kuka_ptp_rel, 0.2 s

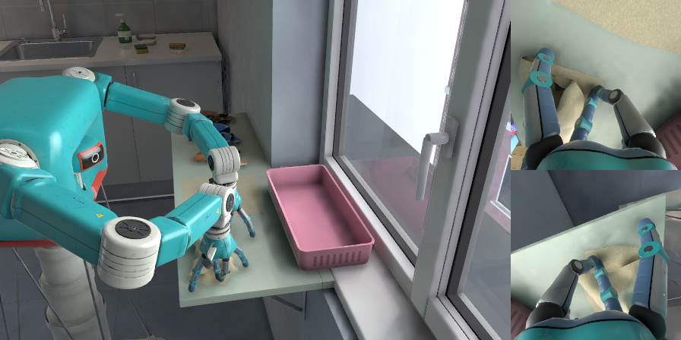R joints 68 52 -75 104 78 -80 -55, 444 -210 16, 0 0 -100, -51 86 0, 0, tips 0 -5 125, 75 0 122, 0 2 126, -76 0 122. L joints 76 12 -70 71 -108 87 138, 467 -17 16, 0 0 -100, 40 92 0, 0, tips 0 5 125, 76 0 122, 0 -1 126, -75 0 122. Torso joints 383. Base. Camera 465 -1093 768, 7 88 -47, 100 -8 -1

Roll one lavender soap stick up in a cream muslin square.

R: PTP_REL {A1 0.39, A2 0.23, A3 0.27, A4 0.51, A5 0.39, A6 -0.46, A7 0.29}
R: SET_middle({middle_x 0.0, middle_y -0.9, middle_z -0.9})
L: PTP_REL {A1 0.36, A2 0.31, A3 0.27, A4 0.49, A5 0.30, A6 0.42, A7 0.20}
